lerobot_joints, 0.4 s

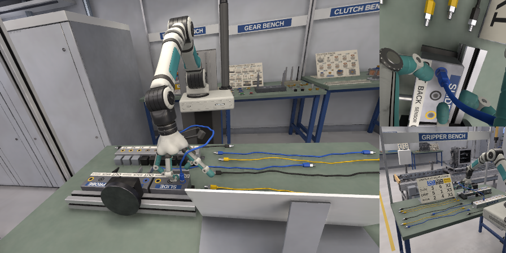R joints 6 40 85 10 49 31, 700 -33 99, 12 12 -99, 72 -69 0, 47, tips 0 -32 133, 115 -37 127, 18 25 133, -18 25 133, -110 -35 132. Torso joints 659. Base. Camera 1152 87 473, -90 -14 -41, -10 99 -11
{"j1.pos": 6.1, "j2.pos": 40.5, "j3.pos": 84.7, "j4.pos": 10.4, "j5.pos": 49.1, "j6.pos": 31.1, "grip.pos": 30, "thumb_x.pos": 0.0, "thumb_y.pos": -31.8, "thumb_z.pos": 133.4, "index_x.pos": 115.2, "index_y.pos": -37.3, "index_z.pos": 126.8, "middle_x.pos": 18.3, "middle_y.pos": 25.2, "middle_z.pos": 133.4, "ring_x.pos": -18.4, "ring_y.pos": 25.2, "ring_z.pos": 133.1, "little_x.pos": -110.3, "little_y.pos": -35.4, "little_z.pos": 131.6, "t1.pos": 658.8, "forward.pos": 0.0, "left.pos": 0.0, "turn_left.pos": 0.0}

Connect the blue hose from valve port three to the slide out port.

{"j1.pos": 8.2, "j2.pos": 43.2, "j3.pos": 78.9, "j4.pos": 13.2, "j5.pos": 58.2, "j6.pos": -0.9, "grip.pos": 31, "thumb_x.pos": 0.0, "thumb_y.pos": -32.5, "thumb_z.pos": 133.7, "index_x.pos": 113.3, "index_y.pos": -37.2, "index_z.pos": 128.6, "middle_x.pos": 18.8, "middle_y.pos": 26.3, "middle_z.pos": 133.8, "ring_x.pos": -19.0, "ring_y.pos": 26.1, "ring_z.pos": 133.5, "little_x.pos": -113.9, "little_y.pos": -36.5, "little_z.pos": 128.0, "t1.pos": 658.9, "forward.pos": 0.0, "left.pos": 0.1, "turn_left.pos": 0.0}
